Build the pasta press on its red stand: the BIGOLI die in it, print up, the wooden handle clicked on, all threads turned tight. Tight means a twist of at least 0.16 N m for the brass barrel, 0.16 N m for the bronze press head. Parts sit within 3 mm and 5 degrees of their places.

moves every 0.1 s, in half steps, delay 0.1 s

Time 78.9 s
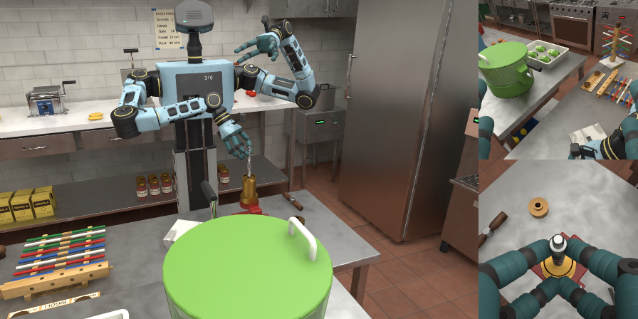C522 R507611539553580471452500412007t518489630i519512630m481505630r481495630e405577532 L517524551453530417415510552112t519566631i519434631m481434631r481566631e575573616

R497564504
R497538504
hold
hold
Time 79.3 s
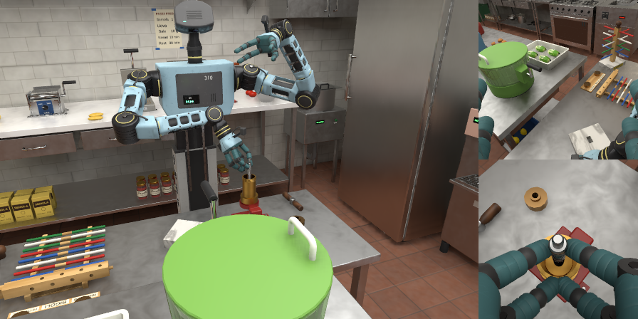C522 R507623539553580471452500412007t518489630i519512630m481505630r481495630e405582534 L517524550453531417415510552112t519566631i519434631m481434631r481566631e575573616

hold
R496498502
Ri499467478
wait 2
Rt500511495i500482491m500483490r500517490 L509510495521492505500t500488500i500512500m500512500r500488500
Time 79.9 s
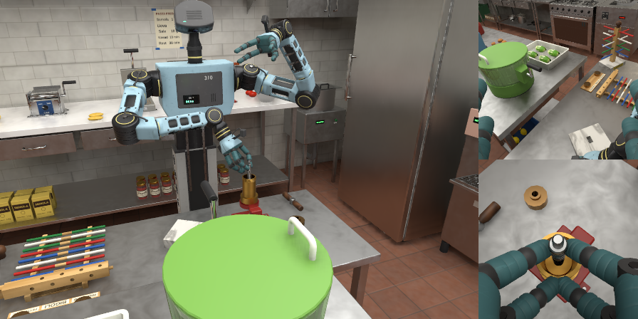C522 R507624539553580471452500412007t518489630i519512630m481505630r481495630e404583534 L517524551453530417415510552112t519566631i519434631m481434631r481566631e575573616

Rt500501500i500501500m500501500r500501500 L520526487544482511500
Rt500498500i500502500m500502500r500498500 L537558476571464520500t500489500i500511500m500511500r500489500
Rt500496500i500504500m500504500r500496500 L548590471587448525500t500489499i500510499m500510499r500490499
Rt500489500i500509500m500514500r500486500 L555618467591434532500t500489500i500511500m500511500r500489500
